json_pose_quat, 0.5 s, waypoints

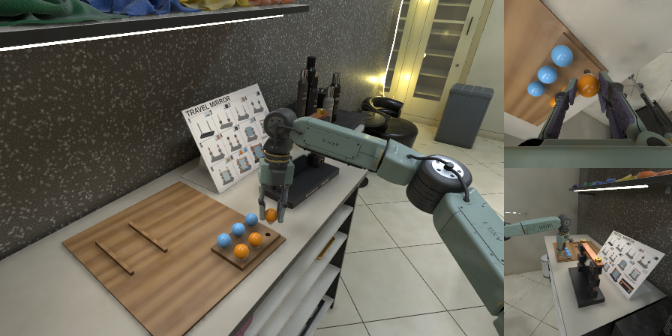R 796 -199 89, -5 18 -98, -77 -64 -8, 35. Base. Camera 445 393 625, 50 -71 -50, -81 -58 1
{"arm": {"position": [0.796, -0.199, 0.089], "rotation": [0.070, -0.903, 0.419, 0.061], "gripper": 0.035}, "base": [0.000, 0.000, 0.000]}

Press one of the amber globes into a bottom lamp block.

{"arm": {"position": [0.794, -0.271, 0.099], "rotation": [-0.016, -0.917, 0.340, -0.207], "gripper": 0.025}}
